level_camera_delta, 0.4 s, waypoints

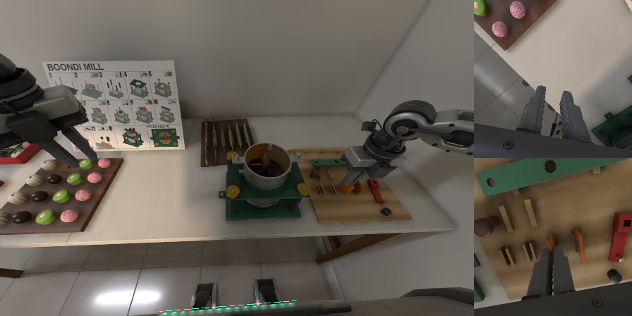R 328 389 253, 0 100 0, 100 0 3, 4. L -307 234 206, 0 100 1, 79 0 62, 20. Base. Camera 1295, 0 75 66, 100 0 0

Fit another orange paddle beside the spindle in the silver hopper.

R476428496500500500496 L500500500 B500500500
